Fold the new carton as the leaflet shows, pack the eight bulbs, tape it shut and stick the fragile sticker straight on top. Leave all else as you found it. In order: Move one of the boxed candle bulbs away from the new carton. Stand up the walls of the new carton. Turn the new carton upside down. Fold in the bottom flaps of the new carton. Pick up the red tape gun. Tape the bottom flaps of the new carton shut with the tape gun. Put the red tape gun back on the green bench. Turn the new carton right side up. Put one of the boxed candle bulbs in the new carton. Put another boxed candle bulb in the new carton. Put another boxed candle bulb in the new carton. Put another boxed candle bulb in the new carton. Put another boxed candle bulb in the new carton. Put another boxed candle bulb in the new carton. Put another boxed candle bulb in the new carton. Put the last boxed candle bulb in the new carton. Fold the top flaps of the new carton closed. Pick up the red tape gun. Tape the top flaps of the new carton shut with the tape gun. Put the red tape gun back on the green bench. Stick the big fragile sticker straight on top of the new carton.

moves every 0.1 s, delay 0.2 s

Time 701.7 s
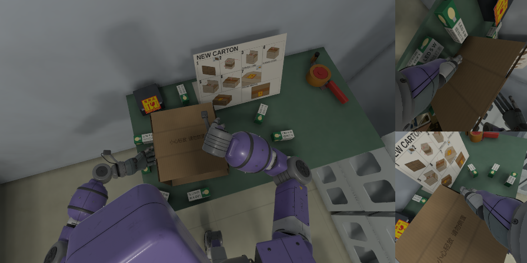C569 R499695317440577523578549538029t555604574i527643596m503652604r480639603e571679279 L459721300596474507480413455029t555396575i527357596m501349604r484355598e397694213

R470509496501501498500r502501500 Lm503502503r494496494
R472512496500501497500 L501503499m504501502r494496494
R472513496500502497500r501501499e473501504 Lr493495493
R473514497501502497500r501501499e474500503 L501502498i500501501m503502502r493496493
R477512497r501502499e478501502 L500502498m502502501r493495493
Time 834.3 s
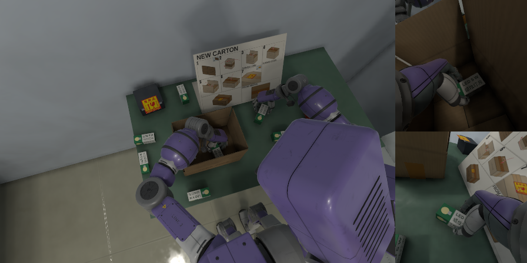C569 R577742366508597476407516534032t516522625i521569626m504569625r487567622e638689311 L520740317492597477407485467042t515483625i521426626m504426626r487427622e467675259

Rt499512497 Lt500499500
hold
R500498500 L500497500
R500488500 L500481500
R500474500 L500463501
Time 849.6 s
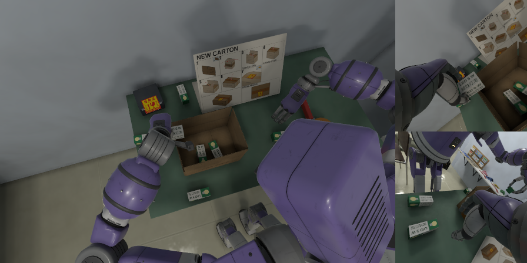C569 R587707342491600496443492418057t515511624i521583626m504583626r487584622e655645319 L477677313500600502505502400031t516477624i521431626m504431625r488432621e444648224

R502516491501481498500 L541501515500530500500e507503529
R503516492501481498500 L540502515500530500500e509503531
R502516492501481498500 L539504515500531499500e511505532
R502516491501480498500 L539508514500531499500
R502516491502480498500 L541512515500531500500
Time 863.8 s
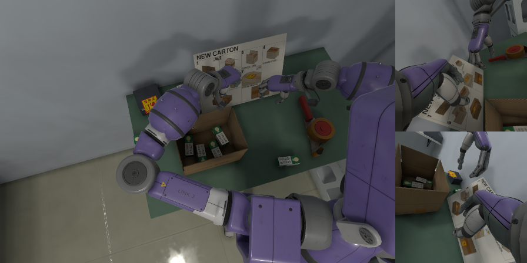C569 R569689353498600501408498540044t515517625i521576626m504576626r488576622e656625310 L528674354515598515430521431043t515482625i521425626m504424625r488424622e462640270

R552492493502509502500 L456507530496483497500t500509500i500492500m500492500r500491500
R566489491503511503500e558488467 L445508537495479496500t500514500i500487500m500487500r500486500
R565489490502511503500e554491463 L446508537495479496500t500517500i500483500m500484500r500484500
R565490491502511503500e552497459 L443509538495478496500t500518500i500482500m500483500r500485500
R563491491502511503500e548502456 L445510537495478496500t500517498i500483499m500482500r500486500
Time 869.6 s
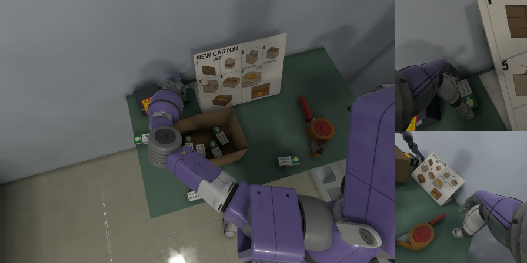C569 R662674341488598517444479580044t515517625i521576626m504576626r488576622e710636247 L479734389525597509535500406096t515512623i521396625m504393626r488393622e478656295

L501516500t500493502i500503501m500503500r500503500
L500508501t500491502i500508501m500509500r500509500
R500500500 Lt500495501i500503501m500501500r500507500
Lt500491502
Lt500488503m500497500
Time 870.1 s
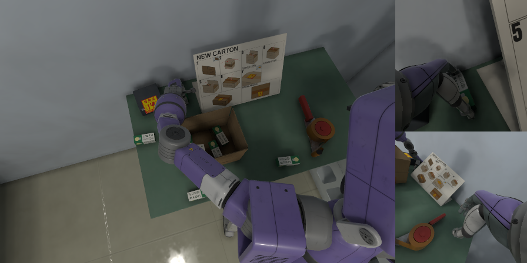C569 R662674341488598517444479580044t515517625i521576626m504576626r488576622e710636247 L479742390524596510536500407096t515511623i522398625m504399626r488399622e481661297

Lt500488503i499503501
Lt500488502i499506502m500502500r500501500
Lt500488502i499508502
hold
Lt500489502i499509502m500502500
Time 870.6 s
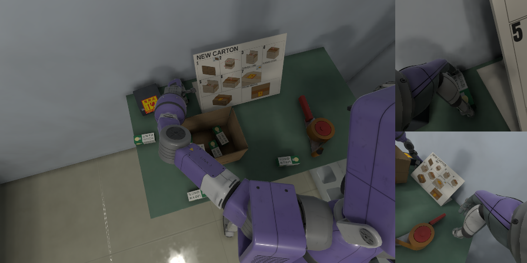C569 R662674341488598517444479580044t515517625i521576626m504576626r488576622e710636247 L479742390524597510535500406095t515507624i522396625m504397626r488401622e481661297

L500500499
L501493499
L500482498
L496467489
L491457478500501501500e472468473
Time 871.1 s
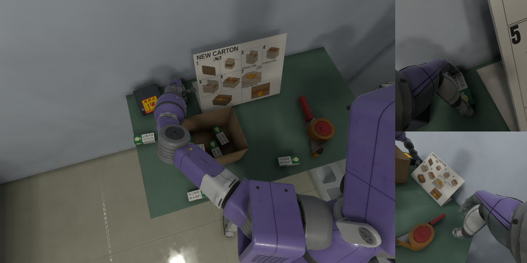C569 R662674341488598517444479580044t515517625i521576626m504576626r488576622e710636247 L479739390524597509535500406093t515506624i521398625m504398626r488401622e479659296

L480454468499501502500
L472458463498500503500
L466462458498500503500
L467466454
L469474450498501501500
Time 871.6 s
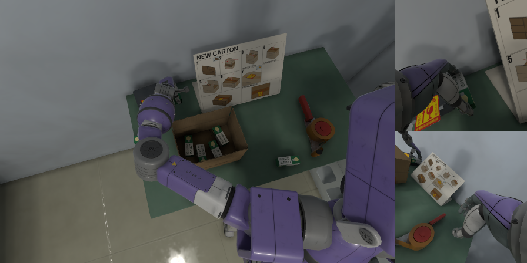C569 R662674341488598517444479580044t515517625i521576626m504576626r488576622e710636247 L468718373520598508535500406093t515505625i521398625m504398625r488401622e465646276

L471479445498500502500
L476489440498500501500
L481497437e494499439
L489508437499501498500e500500440
L495517437500501498500e504500444
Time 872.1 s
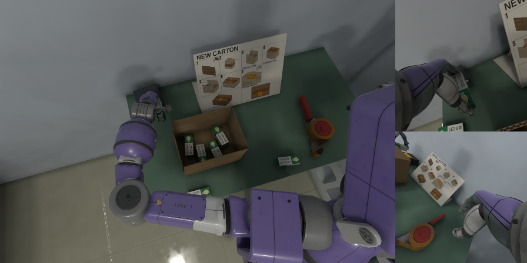C569 R662674341488598517444479580044t515517625i521576626m504576626r488576622e710636247 L455709345518598506535499406093t515505625i521398625m504398625r488401622e459643246

L502528440500500497500e507500450
L508536447501500497500
L512543453502500496500
L513546458502500497500
L509544475501499498500e501508496
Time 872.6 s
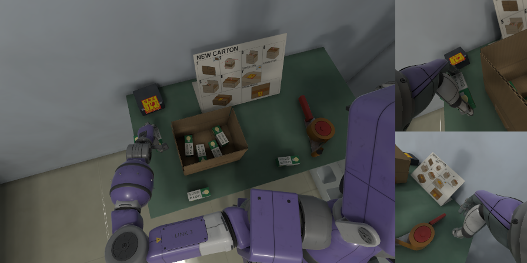C569 R662674341488598517444479580044t515517625i521576626m504576626r488576622e710637247 L458725315522597508535500406093t515505625i521398625m504398625r488401622e462643223

L504540491e497513511
L501529500e496511515
L500519500t500493501i500507502e498509510
L500507500t500498501i500502501e500505502
Lt500501500i500499500m500499500r500499500e500502501
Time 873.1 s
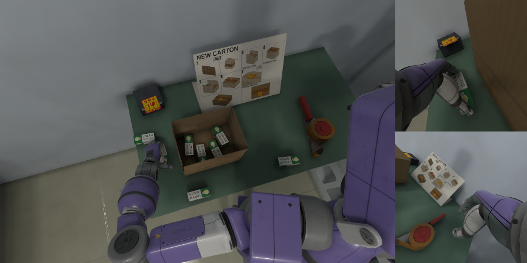C569 R661674342488598517444479580044t515517625i521576626m504576626r488576622e710635247 L460742309524597509535500406093t515505624i521397625m504398625r488401622e461648226

Lt500501500m500498500r500498500e500500500
Lt500501500i500501500m500498500r500497500
Lt500501500i499500500m500497500r500497500
Lt500502500i500499500r500496500
L500502499
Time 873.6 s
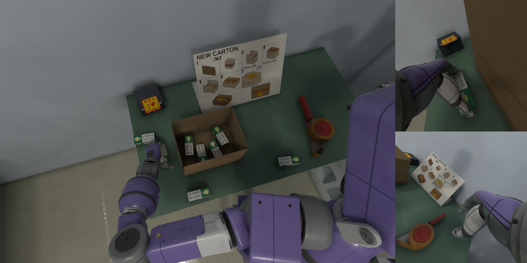C569 R662674341488598517444479580044t515517625i521576626m504576626r488576622e710636247 L460742309524597510535500406096t515510624i521394624m504395626r488398622e462648226

Li500499500
hold
L500498499i499500500
L498485499e501491494
L497470499500501500500t500498501i499503501m500502500r500502500e502484490
L496462501500504501500i500502501m500508500r500507500e503480487
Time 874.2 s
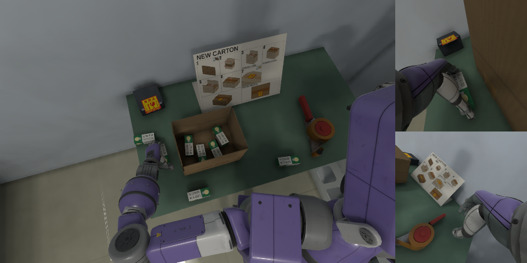C569 R662674341488598517444479580044t515517625i521576626m504576626r488576622e710636247 L460742309524597509535500406096t515511623i521392623m504394626r488396622e462647225

L497463503500508502500m500511500r500511500e504489486
L498475504501517503500m500511500r500511500e504508488
L499488505502525505500m500512500r500511500e503523494
L500496505502530506500m500512500r500510500
L500498505502531507500t500494502i500503501m500499500r500496500
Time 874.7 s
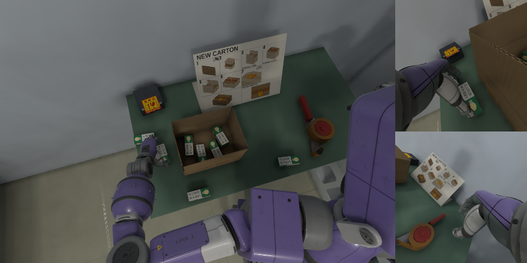C569 R662674341488598517444479580044t515517625i521576626m504576626r488576622e710636247 L458726310522597506519502402094t515509624i521394624m504406625r488408622e463646219

L500498505502531507500t500496501i500502501m500501500r500500499
L500498505502531507500t500492500i500507501m500503500r500503499
L500499505502530506500t500491499i500511500m500505499r500504500
L500499505502531507500t500491499i500512500m500504500r500504500
L500499505502531507500t500490500i500510500
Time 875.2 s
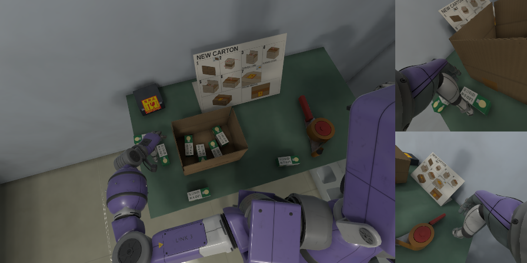C569 R662674341488598517444479580044t515517625i521576626m504576626r488576622e710636247 L458725312512599500465504406080t515502625i521401626m504414626r488414621e462654226

L500499504501530506500t500495500i500504500
L499499505498529504500t500495500i500504500
L498499507495529503500i500504500
L498498508492530501500i500504500
L499499508491528499500t500497500i500501500m500501500
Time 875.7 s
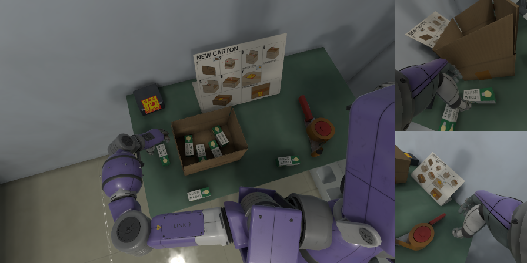C569 R662674341488598517444479580044t515517625i521576626m504576626r488576622e710636247 L457725314502600497422500438061t515491624i521413626m504417626r488416621e459651242

L500500505493517499500t500499500i500501500m499500500
hold
L500500499t500501500m500499500
hold
hold
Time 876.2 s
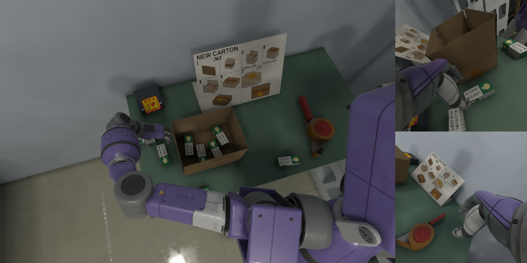C569 R662674341488598517444479580044t515517625i521576626m504576626r488576622e710636247 L457724317500599487406495466058t515489624i521416626m504417626r488416621e460646258

hold
L500501500
hold
L499501500
hold
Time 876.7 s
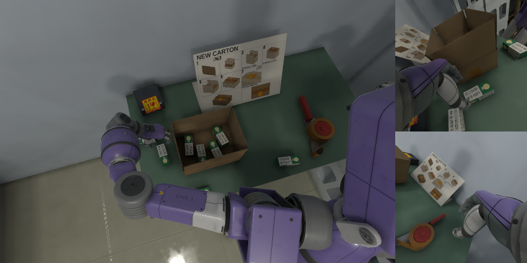C569 R662674341488598517444479580044t515517625i521576626m504576626r488576622e710636247 L457724316500599487406495465058t515490624i521416626m504417626r488416621e460646258

hold
hold
L503515493
L505530486500501500500t500497500i500502500m500503500r500503500
L504536487i500501500m500501500
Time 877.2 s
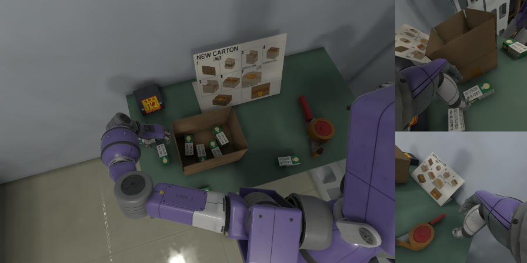C569 R662674341488598517444479580044t515517625i521576626m504576626r488576622e710636247 L457727316500599487406495465058t515490624i521416626m504417626r488416621e460646258

L502533492t500492500i500503500m500502500
L501527496t500499500i501500500e504504515
L500519498t500496500i500503500m500503500e504505510
L500509500t500502500i500501500m500501500e502504505
L500503500t500502500
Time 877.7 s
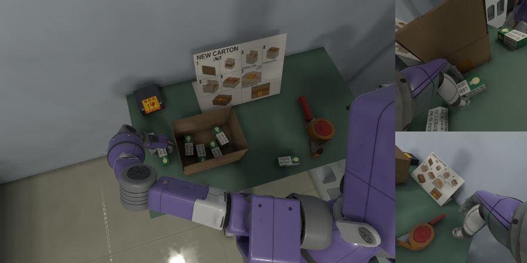C569 R662674341488598517444479580044t515517625i521576626m504576626r488576622e710636247 L458742311500599486406495466051t515485624i521418626m504419626r488419621e461647264

hold
Lt500497500i500503500m500503500r500503500
Lt500495500i500505500m500505500r500505500
Li500505500m500505500
Lt500496500i500506500m500506500r500505500
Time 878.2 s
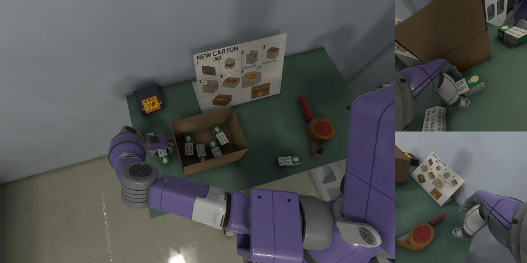C569 R662674341488598517444479580044t515517625i521576626m504576626r488576622e710636247 L458743311500599487406495466046t515484624i521422626m504422626r488421621e461648264

Lt500496500i500506500m500506500r500505500
Lt500496500i500506500m500506500r500505500
Lt500496500i500506500m500506500r500505500
Lt500501500i500506500m500506500r500504500
Lt500497499i500502499m500501499r500507500
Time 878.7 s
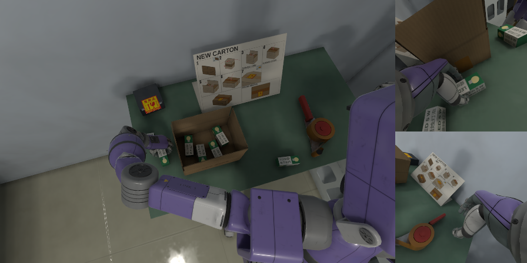C569 R662674341488598517444479580044t515517625i521576626m504576626r488576622e710636247 L458743311500599487406495466034t515479625i521430626m504430626r488429621e461648264

Lt500491499i500503499m500501499
L500500501t501485497i500504498
Lm500502499r500501500
Lt500487497i500507498m500504499r500502499
Li500508499
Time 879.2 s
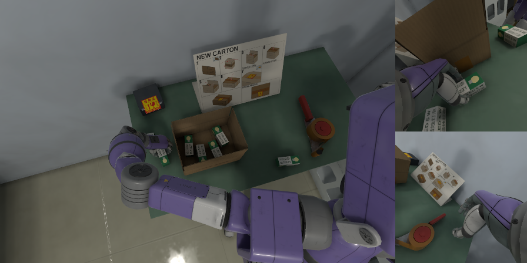C569 R662674341488598517444479580044t515517625i521576626m504576626r488576622e710636247 L458743312500599487406495466032t516478624i521431625m504431625r488433622e461648264

hold
Lt499488498
hold
hold
L500498500
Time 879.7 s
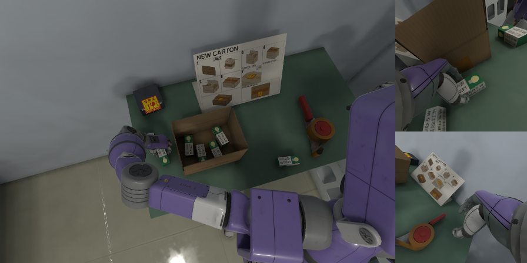C569 R662674341488598517444479580044t515517625i521576626m504576626r488576622e710636247 L458743312500599487406495466031t516478624i521432626m504432625r487433621e461648265

L500490500
L500479500
L500467499
L500460499
L500472499e496495483
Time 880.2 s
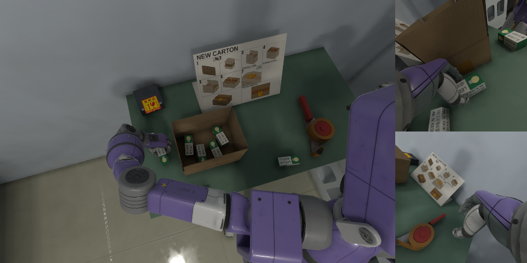C569 R662674341488598517444479580044t515517625i521576626m504576626r488576622e710636247 L459735312500599487406495466031t516478625i521432626m504432625r487433621e460646258

L500489500e498497496
Le500498502
hold
hold
hold
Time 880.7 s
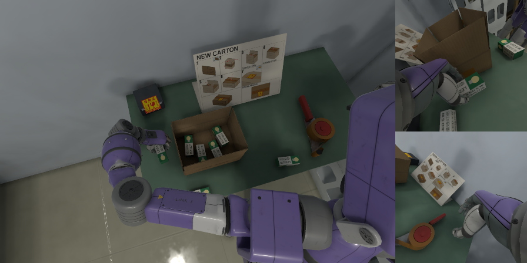C569 R662674341488598517444479580044t515517625i521576626m504576626r488576622e710636247 L458727312500599487406495466031t516478625i521432626m504432625r487433621e459645254

B498503501
B494508503
B490513506
B486519508
B482524510
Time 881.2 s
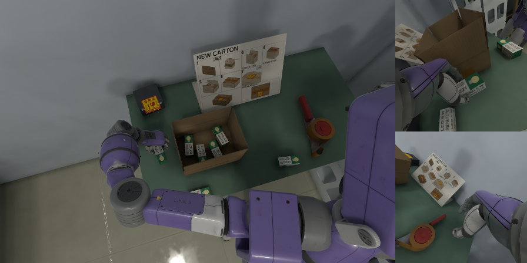C569 R658674340487598517443479580044t515517625i521576626m504576626r488576622e707636246 L455727309500599486406495465031t516478625i521432626m504432625r487433621e456645251

Lt498488497m500502499 B478528511
B475531513
B473535514
B472537515
B472537515
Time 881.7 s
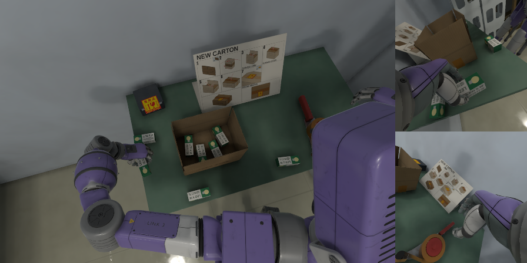C569 R637674333487598516440479577044t515517625i521576626m504576626r488576622e691636241 L436727293500599487408495461031t515478624i521432626m504432625r487433622e439645236

B471538516
B472536515
B473535514
B475532513
B477529513
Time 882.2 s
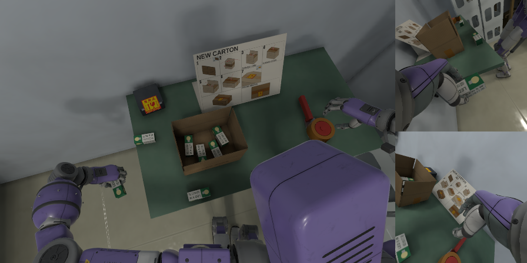C569 R611674322486598516436479574044t515517625i521576626m504576626r488576622e669636234 L412728271501599487410495456031t514478624i521432626m504432625r487433622e419645215

Lt500487498 B480526511
B484522509
B488517507
B492510504
B496505502
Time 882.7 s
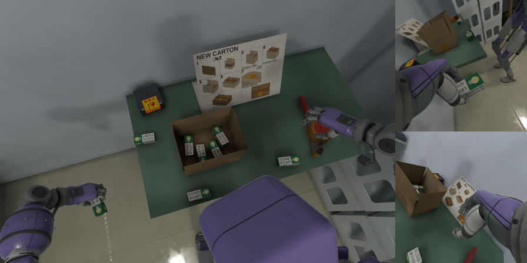C569 R593674315486598515433479571044t515517625i521576626m504576626r488576622e656636228 L397728256502599487412495453031t515478624i521432626m504432625r487433622e406645200

hold
hold
hold
hold
hold
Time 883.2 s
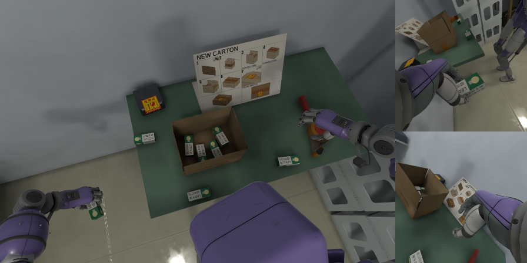C569 R592674314485598515433479571044t515517625i521576626m504576626r488576622e654636228 L396728255502599487412495453031t515478625i521432626m504432625r487433622e405645199

R503508498499503500500t500496500i500504500m500504500r500504500 L516484512499501500500t501487497
R505516497497506500500t500493500i500507500m500507500r500507500 L532469524499502501500
R507521496496507500500r500507500 L540460530498502501500
R507520496497507500500 L539462529498502501500
R507520496497507500500 L541463530498502501500
R507520496497507500500 L543465530499502501500
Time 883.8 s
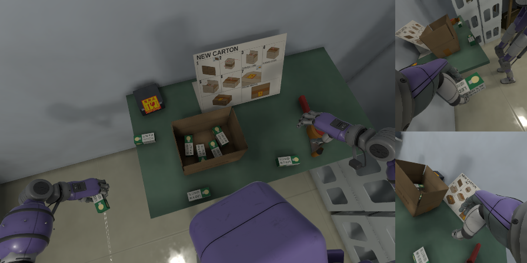C569 R595681313486598512438482577056t515511625i521583626m504583626r488583622e655638226 L408715264500599485411493455031t515478624i521432626m504432625r487433621e405644199

R507520496497507500500 L544468529499502501500
R507520496496507500500 L547469530
R507520496496507500500 L548473530499502501500
R507520496497507500500 L549475529
R507520496497508500500 L551477529500502500500e506490535
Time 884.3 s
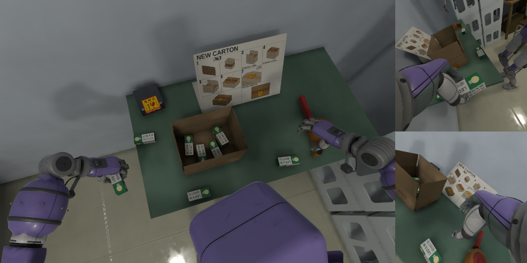C569 R598691311488599508449487585057t515511625i521583626m504583626r487584622e656640224 L430698280497598483410490458031t515478624i521432626m504432625r487433621e405642210

R507520496497508500500 L552478528501501500500
R507520497497507500500 L552481526501502501500
R507520496496507500500 L554484525
R507520496496507500500 L556486525501502500500
R507521496497507500500 L557488524e520490539
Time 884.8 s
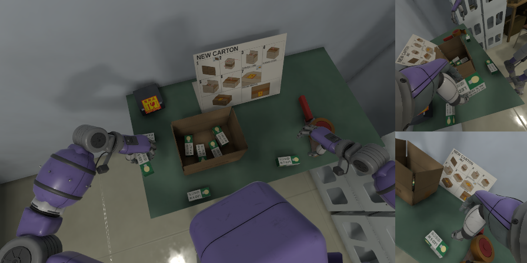C569 R602701309488599504460492591057t515511625i521583626m504583626r488584622e656642222 L456687295495598483409488461031t515478624i521432626m504432625r487433621e410637230

R507520496497507500500 L557492522501501499500e523489538
R507520496497507500500 L559494521502501498500
R507520497497507500500 L558498519502502498500
R506520496496507499500 L557502517
R506520496496507499500 L559506517501502498500e534499535
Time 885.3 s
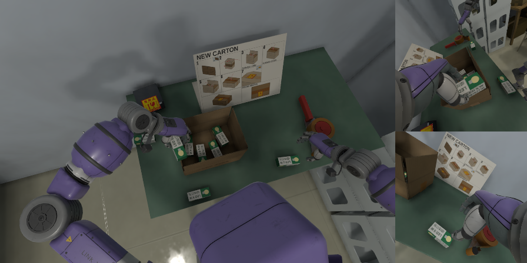C569 R605712306489599499472498596057t515511625i521583626m504583626r488584622e656643223 L486682307495599485408490463031t515478624i521432626m504432625r487433622e423633251

R507520496497507500500 L559510515501502498500e536499532
R508520496497507500500 L559513514501502497500e538503530
R507518496497507500500 L555512512502501497500e537505526
R504513497 L535510507e524505516
L513504503
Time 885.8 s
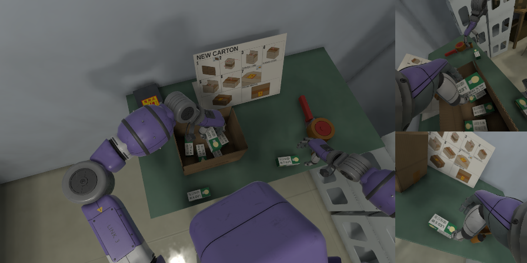C569 R609722304489599494485504599057t515511625i521583626m504583626r488584622e655644225 L517687315498599486406493467031t515478624i521432626m504432625r487433622e442634268

hold
hold
hold
hold
R500500501
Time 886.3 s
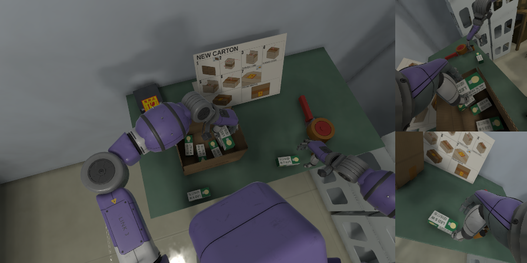C569 R610724304489599494487505599057t515511625i521583626m504583626r488584622e655644225 L523689316499599487406495466031t515478624i521432626m504432625r487433622e444634269

R500500501
hold
hold
R491514500 L494518500
R483529499t500502500i500498500m500497500r500497500 L489537499500499500500
